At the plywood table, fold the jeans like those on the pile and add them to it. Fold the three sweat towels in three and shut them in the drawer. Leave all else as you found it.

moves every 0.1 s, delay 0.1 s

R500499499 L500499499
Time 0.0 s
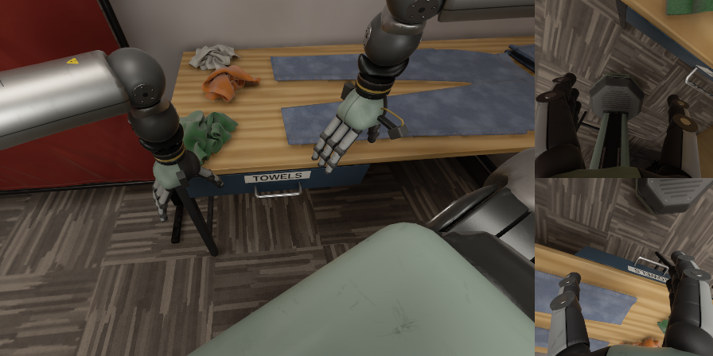C552 R549600344499600500414500449126t500425645i523574647m500574647r477574647e613513309 L456625327500600500586500551126t500576645i523426647m500426647r477426647e406539277 E470553

E490496
E465485
E432470
E402456
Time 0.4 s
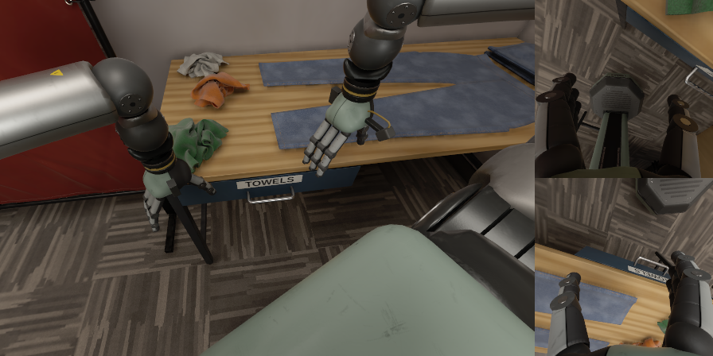C550 R539600347499600500418500442126t500425645i523574647m500574647r477574647e607513318 L449625323500600499582500558126t500576645i523426647m500426647r477426647e403540269 E465551

E384448
R500499498 E385449
E404458
E437472
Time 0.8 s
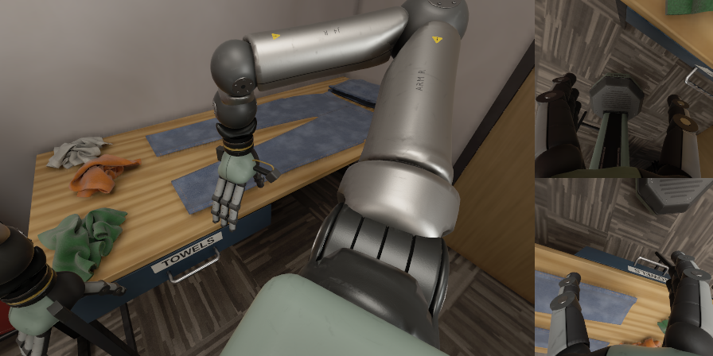C538 R482605348499600500454500411126t500425645i523574647m500574647r477574647e554518353 L412630285500600500546500589126t500576645i523426647m500426647r477426647e396544217 E438538

hold
hold
hold
hold
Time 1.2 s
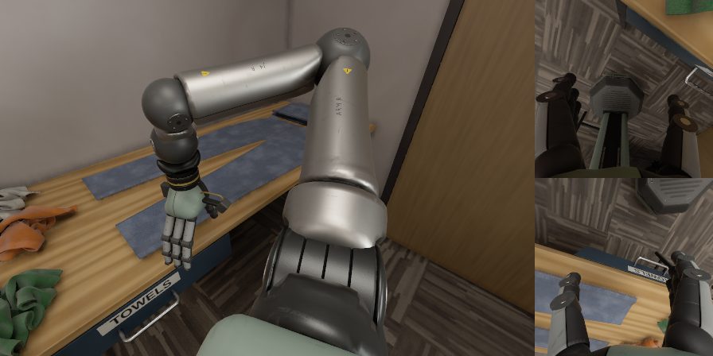C534 R463606343499600500469499405126t500425645i523574647m500574647r477574647e534519360 L404632270500600500531500595126t500576645i523426647m500426647r477426647e399546199 E428534

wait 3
R501497499 L501497498
R501492499e498493500 L501493498e500494500
R501486499e498486500 L500487499e500488501
R500482499e498481500 L500482499e500483502
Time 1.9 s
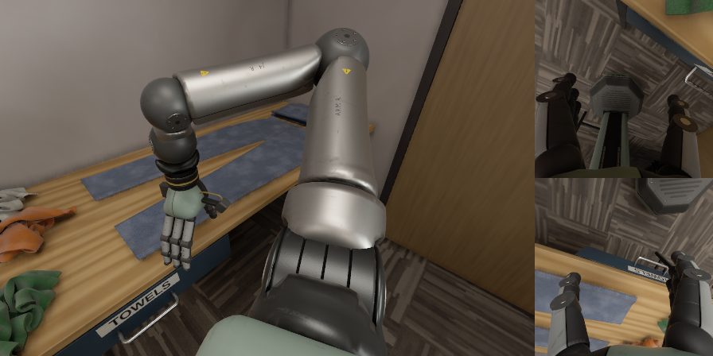C534 R463606343499600500469500405126t500425645i523574647m500574647r477574647e534519359 L404631269500600500531500595126t500576645i523426647m500426647r477426647e399546199 E428534

R501478498e498480500 L501478499e500480501
R501474498e499477499 L501474499e501477501
R501474499e499477499 L501475499e501477501
R501477499e498478500 L501478498e500480501
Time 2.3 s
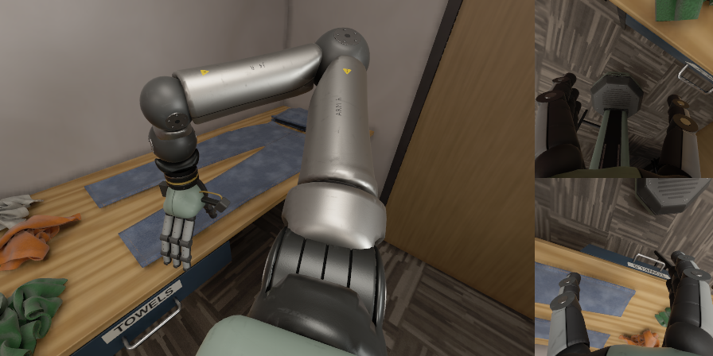C534 R463605342499600500469500405126t500425645i523574647m500574647r477574647e534519359 L404630270500600500531500595126t500576645i523426647m500426647r477426647e399545199 E428534

R500478499e498478500 L501478499e500479501
R500478499e498478500 L500478499e500479501
R501477499e498478500 L500478499e500479501
R501477498e498478500 L501478498e500479501
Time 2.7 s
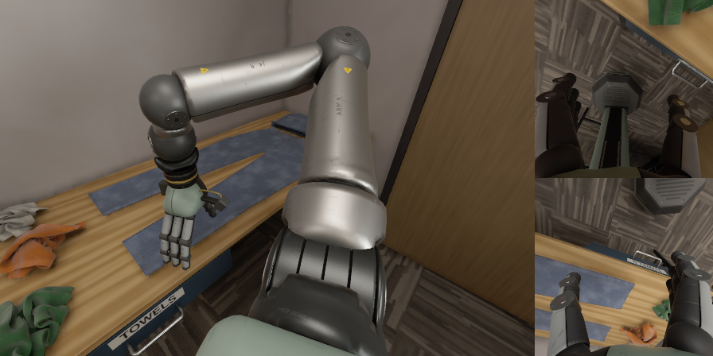C534 R462605343499600500469499405126t500425645i523574647m500574647r477574647e534519359 L404630270500600500531500595126t500576645i523426647m500426647r477426647e399545199 E428534

R501478498e498478500 L501478498e500480501
R501478499e498478500 L501478499e500479501
R501479499e498478500 L501479499e500479501
R501478499e498478500 L501478499e500479501
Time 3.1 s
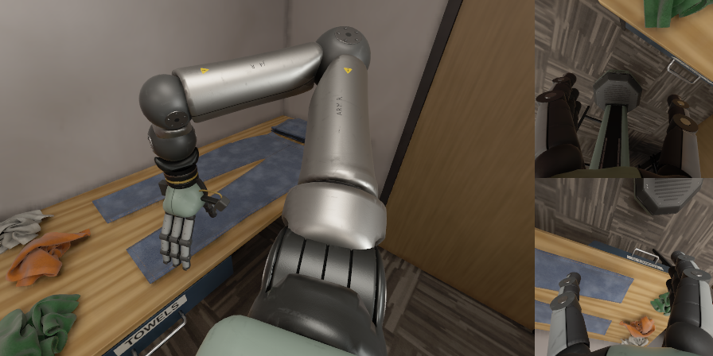C534 R463605343499600500469500405126t500425645i523574647m500574647r477574647e534519359 L404630269500600500531500595126t500576645i523426647m500426647r477426647e399545199 E428534

R501477499e498477500 L501477499e500479501
R500477499e498477500 L500477499e500478501
R501478498e498478500 L500478498e500479501
R501478498e498479500 L501479498e500480501
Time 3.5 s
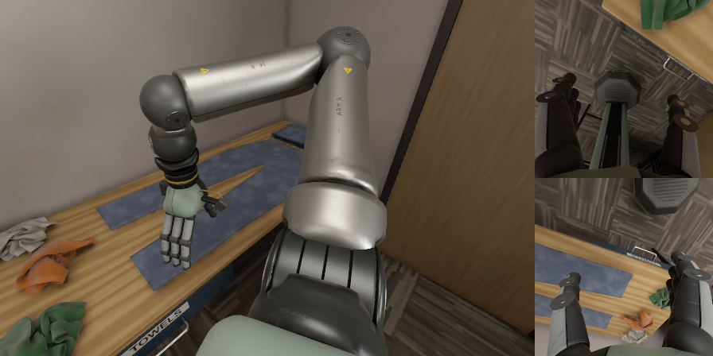C534 R462605343499600500469499405126t500425645i523574647m500574647r477574647e534519359 L404630269500600500531500595126t500576645i523426647m500426647r477426647e399545199 E428534

R501479499e498480500 L501480499e500480501
R501482499e497481501 L501482499e500482502
R501487499e497484502 L501487499e500486502
R501493498 L501493499
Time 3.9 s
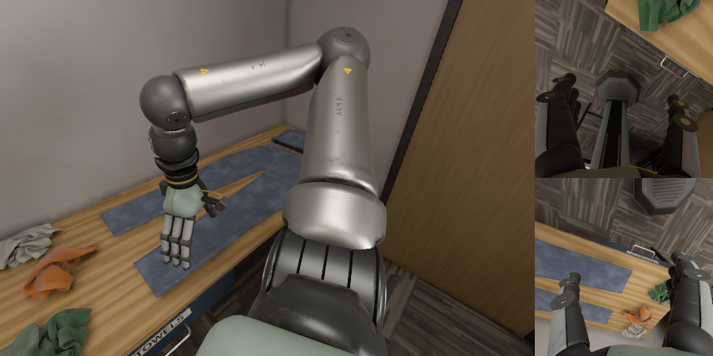C534 R463605343499600500469500405126t500425645i523574647m500574647r477574647e534519359 L404631269500600500531500595126t500576645i523426647m500426647r477426647e399545199 E428534

hold
hold
hold
hold
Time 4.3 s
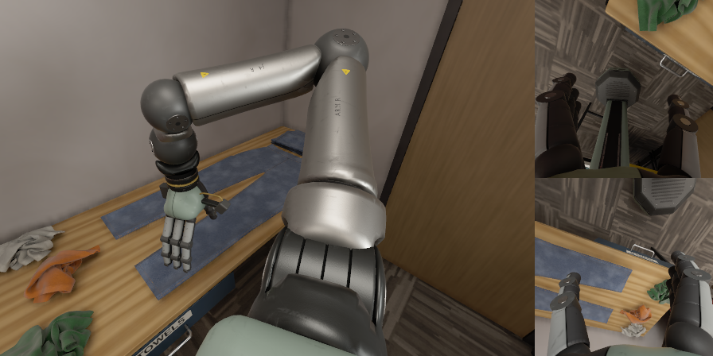C534 R463606342499600500469499405126t500425645i523574647m500574647r477574647e534519359 L404632269500600500531500595126t500576645i523426647m500426647r477426647e399546199 E428534

R501500499500501500500e499497499 L500499495500496500500e500494497
R501501500500503501500e500495498 L499500491501492500500e500489493
R501502501500505501500e501496498 L498500486501487501500e500485489
R501503501500505501500e501497498 L498500482501483501500e500483487
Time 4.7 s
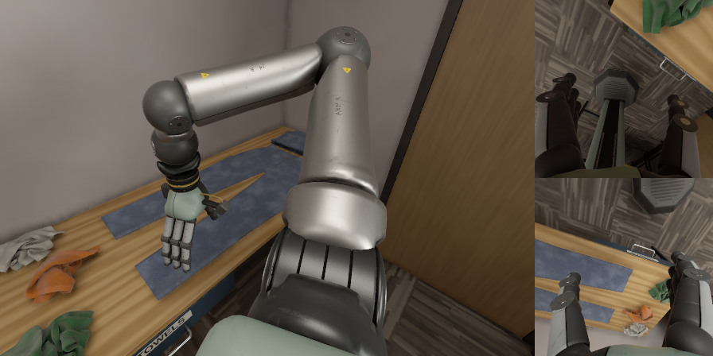C534 R463607343499600499466499406126t500425645i523574647m500574647r477574647e534519359 L404632267500600500523500597126t500576645i523426647m500426647r477426647e399544197 E428534

R501504501500506501500e501498498 L498500481501482500500e501483487
R501504502499506501500e502498499 L498500482501482500500e501484487
R501504502499506501500e502498499 L498501482501482500500e500489487
R501504502500506502500e502499499 L497501482500482500500e501489487
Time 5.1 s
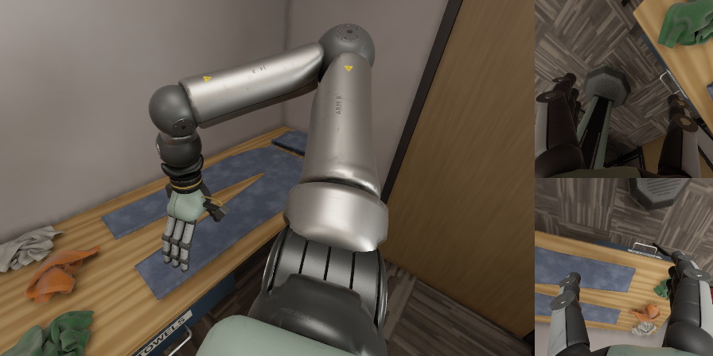C534 R463609344497600499458498409126t500425645i523574647m500574647r477574647e535518358 L402633260499600501496499600126t500576645i523426647m500426647r477426647e399536191 E428534

R501504501500506502500e502502501 L498501482500482500500e500494487
R501504501500506501500 L498500482501482500500e497501484
R501504501500506501500 L498501482501482500500e496505483
R501504501499506501500 L497501482501482500500e497504484
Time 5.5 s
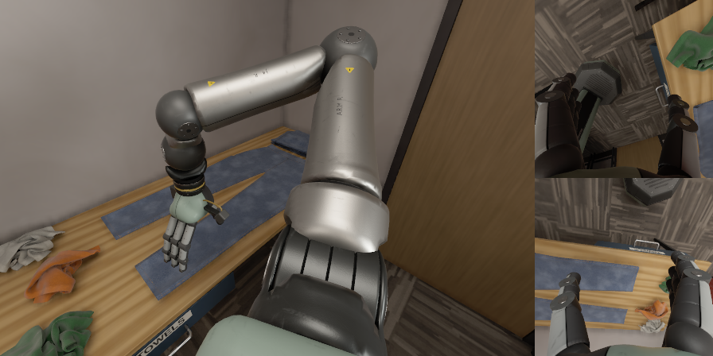C534 R463612346495600499450496414126t500425645i523574647m500574647r477574647e536519358 L401633252499600502468498595126t500576645i523426647m500426647r477426647e399534184 E428534

R501504502499506502500 L498501482500482500500
R501504502500506502500 L498501482500482501500
R501504502500506501500 L498501482501482501500
R501504501500506501500 L498501482501482500500
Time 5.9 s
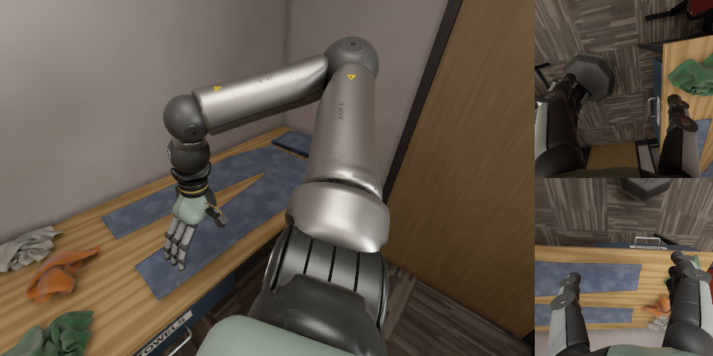C534 R463614347493600498442494419126t500425645i523574647m500574647r477574647e539522360 L400634245497600502443497582126t500576645i523426647m500426647r477426647e397535176 E428534

R501504501500506501500 L497501482500482500500e502494488
R501504501500506501500 L498501482500482500500e503490489
R502504502499506501500 L498500483501482500500e502496486
R502504502499506501500 L498501482501482501500
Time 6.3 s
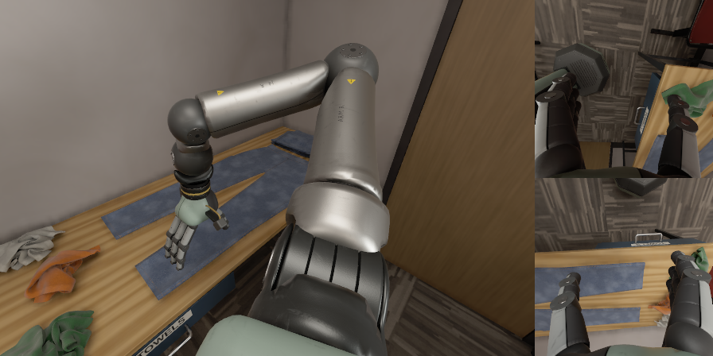C534 R463617348491600498435493425126t500425645i523574647m500574647r477574647e540525361 L399635238497600502423496563126t500576645i523426647m500426647r477426647e398534170 E428534

R501504501500506501500 L498501481501482501500
R501504501500506501500 L497501482501482500500
R501504501500505502500 L498501482501482500500
R501504502500506502500 L498501482501482500500
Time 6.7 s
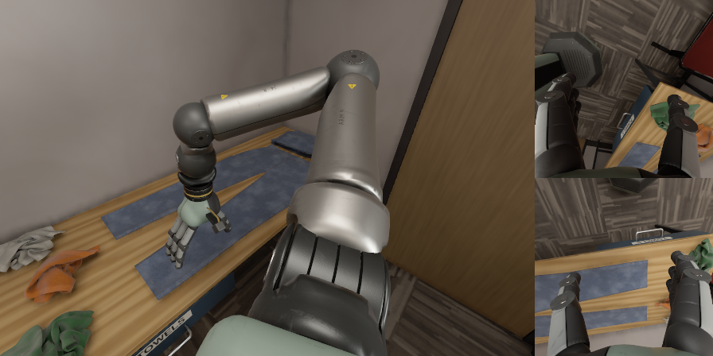C534 R463619350489599498428491431126t500425645i523574647m500574647r477574647e541527362 L397636230496600502408495539126t500576645i523426647m500426647r477426647e398535162 E428534

R501504502500506501500 L498501482501482500500
R501504502499506501500 L498501482501482500500
R502505501499506501500 L498502481502482500500
R502504501500506501500 L499502481502482501500
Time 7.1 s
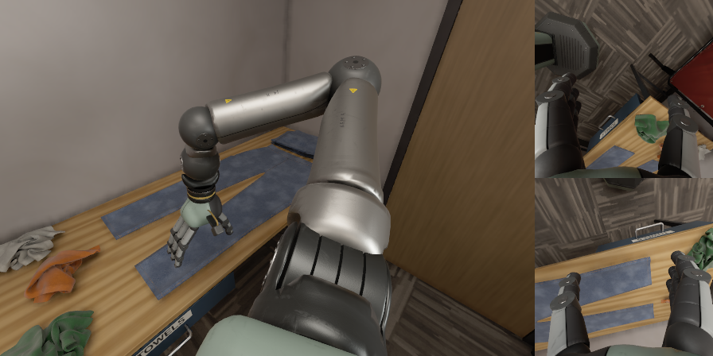C534 R463621351487599498422488438126t500425645i523574647m500574647r477574647e543530362 L396636223495600503401494512126t500576645i523426647m500426647r477426647e399537154 E428534

R502504501500506501500 L498501481502482501500
R501504502500506501500 L498501482502482500500e505502482
R501504502500506501500 L498502482502482500500e505503483
R501504502500506502500 L498501482502482500500e506503482
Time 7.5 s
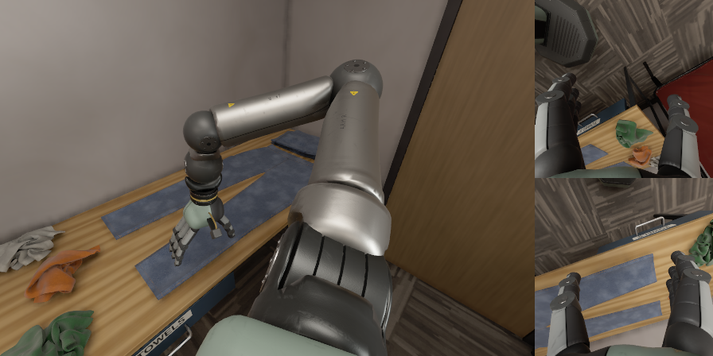C534 R463623352486599498417487446126t500425645i523574647m500574647r477574647e544531363 L395637215493600504402494483126t500576645i523426647m500426647r477426647e401539145 E428534

R501504502499506502500 L499501482502483500500
R501504501499506501500 L498501482502483501500
R502504502500506501500 L498502481502482501500
R501505502500506501500 L499502481502482500500
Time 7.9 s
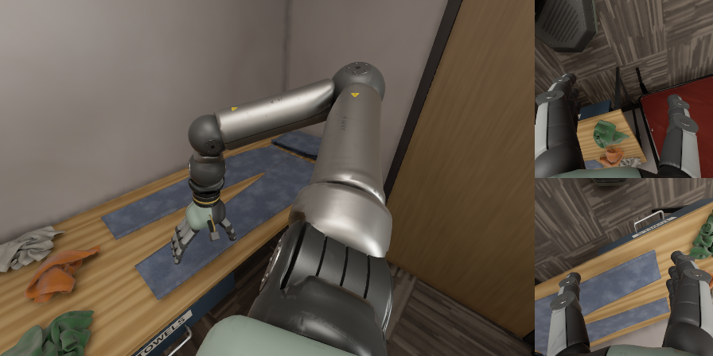C534 R463626353484599499412485454126t500425645i523574647m500574647r477574647e545532362 L394638208491599505410494457126t500576645i523426647m500426647r477426647e404541136 E428534

R501504502500506501500 L498502482502482500500
R501504502499506501500 L498502482502482500500
R501504502499506502500 L499501482502482500500
R501505502500506502500 L499501482502482500500
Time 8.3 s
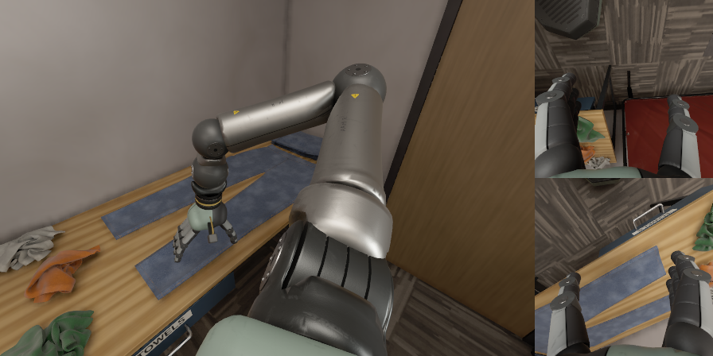C534 R463628355482598499409483463126t500425645i523574647m500574647r477574647e546533362 L393639200490599506425496434126t500576645i523426647m500426647r477426647e408544128 E428534

R502504502500506501500 L498501482502482501500e509503486
R502504502500506501500 L498502482502482501500e510501485
R501505502500506501500 L498502482502482500500
R501505501499506501500 L499501482502482500500
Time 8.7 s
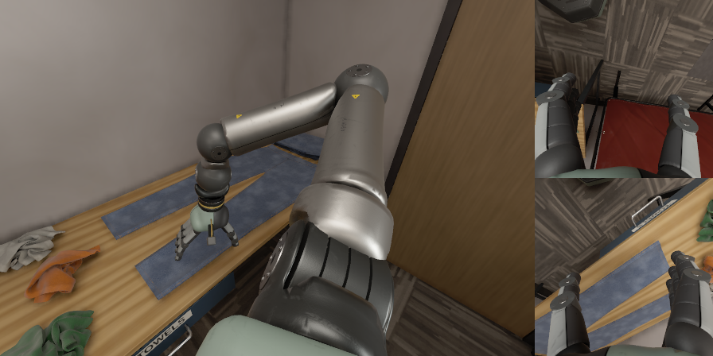C534 R463630356480598501406481471126t500425645i523574647m500574647r477574647e546533362 L391640192487599506446498416126t500576645i523426647m500426647r477426647e412545121 E428534

R501504502499506501500 L499501482502482501500
R501504502500506502500 L499501482502482500500
R501504502500506502500 L499501482503482500500
R501504502500505501500 L499502482504483500500
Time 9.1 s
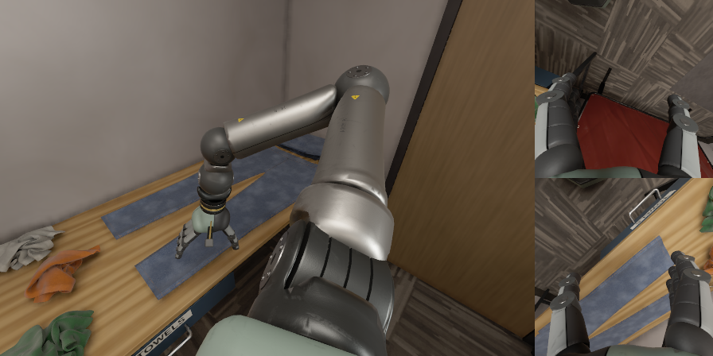C534 R463633357478598502404479480126t500425645i523574647m500574647r477574647e547533362 L391641185486599505472501404126t500576645i523426647m500426647r477426647e417548114 E428534

R501504502499506501500 L500502481505483500500
R501505502499506501500 L500501481505482500500
R501504502500506501500 L500501481504482500500
R502505502500506501500 L500502482504483500500
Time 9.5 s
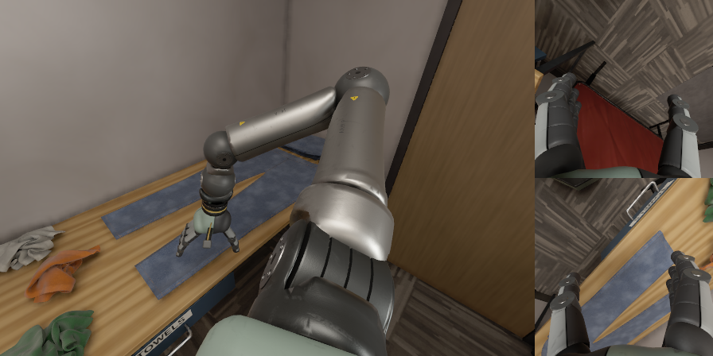C534 R463635359477597503403478489126t500425645i523574647m500574647r477574647e547534363 L390642177484598508499508400126t500576645i523426647m500426647r477426647e426552106 E428534

R501505502499506502500 L500502482504483500500
R501504502499506502500 L501502482504482500500
R501504502500506501500 L501501482504482501500
R501504502500506501500 L500501482504482501500
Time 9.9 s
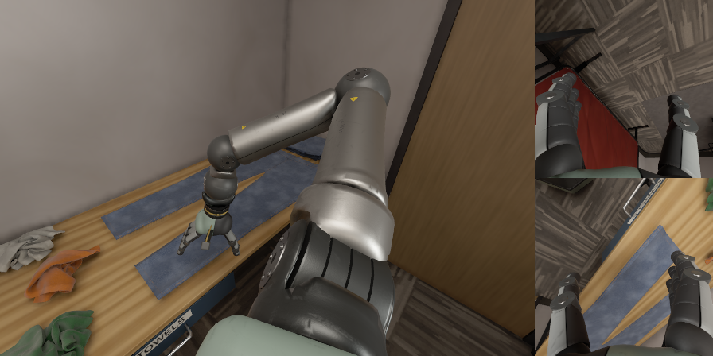C534 R463637360475597504403475499126t500425645i523574647m500574647r477574647e548534362 L390643169482598509526514404126t500576645i523426647m500426647r477426647e434556100 E428534

R501505502500506501500 L500502482504483500500
R501505503500506501500 L500502482504483500500
R501505502499506501500 L500501481505482500500
R501504502499506502500 L500501481505482500500
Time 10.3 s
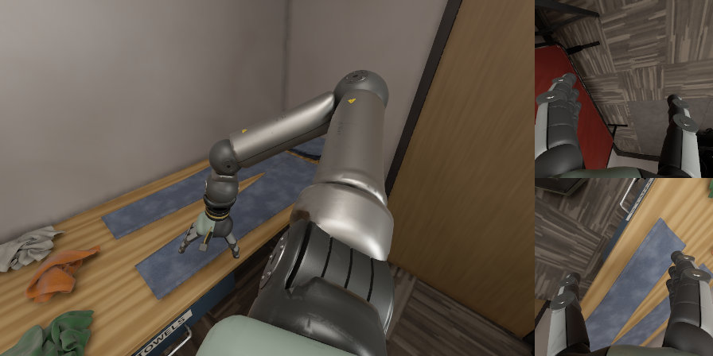C534 R463640361475597506404474508126t500425645i523574647m500574647r477574647e547535363 L389644161479597510550520416126t500576645i523426647m500426647r477426647e443560095 E428534

R501504502500506502500 L501502482504483500500
R501505503500506501500 L501502482504483500500
R501505503499506501500 L500501482504482500500
R501505503499506501500 L500501482504482500500
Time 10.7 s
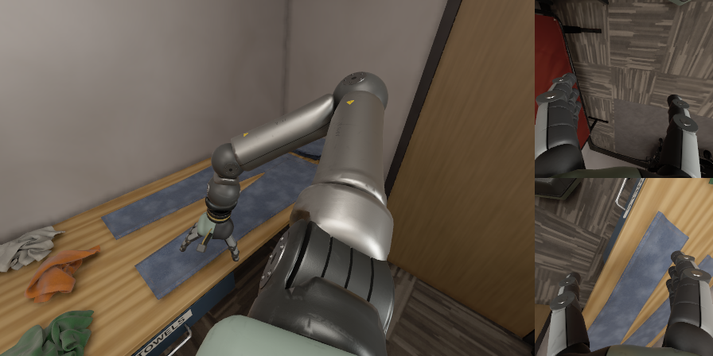C534 R462642363473596507405472517126t500425645i523574647m500574647r477574647e547536363 L389645153476596511571525434126t500576645i523426647m500426647r477426647e452563091 E428534

R501504502500506501500 L501501482504483500500
R502504502500505501500 L501502482504483500500
R502504502500505501500 L500501484504484500500
R501503502499504501500 L500501487503487501500e512507498
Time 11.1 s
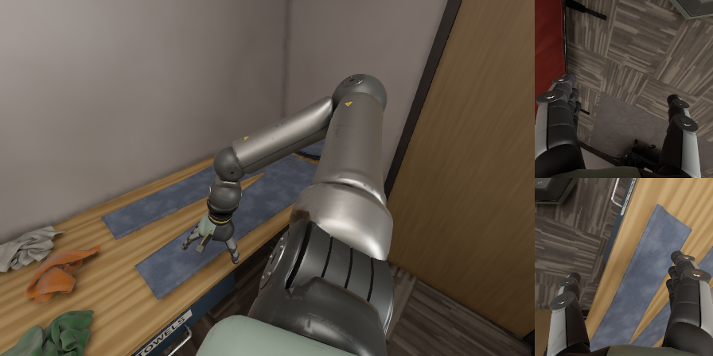C534 R463644364472596509408471525126t500425645i523574647m500574647r477574647e547537364 L389645145474596510586528457126t500576645i523426647m500426647r477426647e459566089 E428534

R500503501499503501500 L501501491502491501500
R501502501500503501500 L501500493502494500500
L501500496501496500500
hold
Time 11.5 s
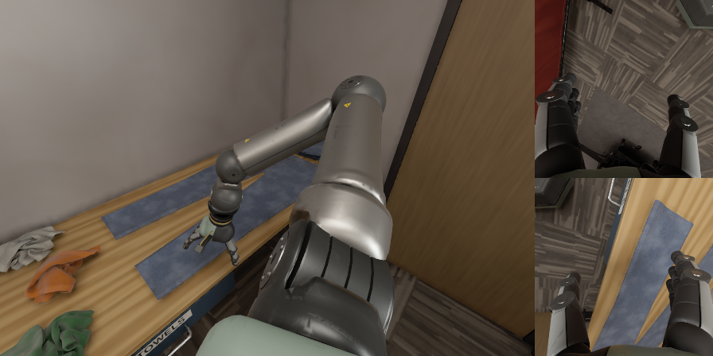C534 R463646365472595509409470530126t500425645i523574647m500574647r477574647e547538364 L389646141472595510590530470126t500576645i523426647m500426647r477426647e464568088 E428534

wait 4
R501499499
L502498499
hold
R502499500 L501499500
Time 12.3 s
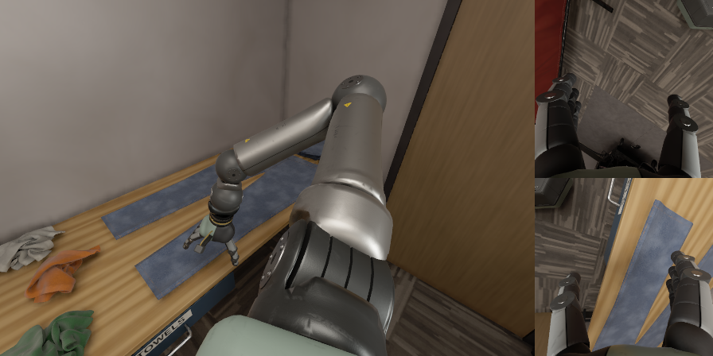C534 R463646365472595510409470530126t500425645i523574647m500574647r477574647e547538364 L389646141472595509591530470126t500576645i523426647m500426647r477426647e464568088 E428534

hold
hold
B500496499
B501490496
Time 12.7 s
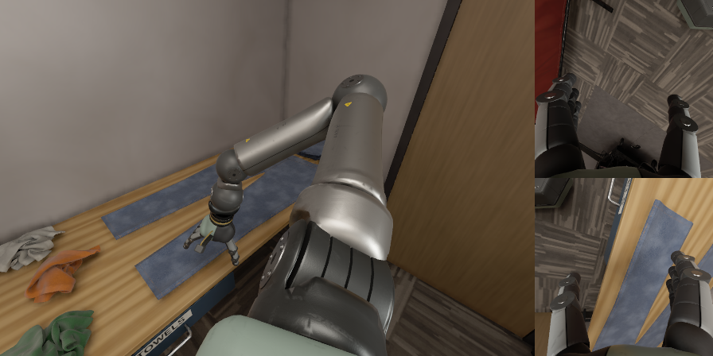C534 R463645365472595510409470530126t500425645i523574647m500574647r477574647e547537364 L389646141472595509591530470126t500576645i523426647m500426647r477426647e464568088 E428534

R501500501 B502483493
B502477491
B502470488
B503463485
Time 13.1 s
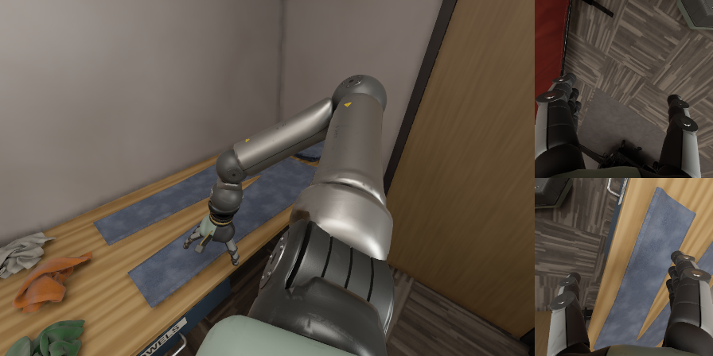C534 R463645365472595510409470530126t500425645i523574647m500574647r477574647e547538365 L389646142472595510591530470126t500576645i523426647m500426647r477426647e465568089 E428534

B504457483
B504452481
B504447479
B504443477
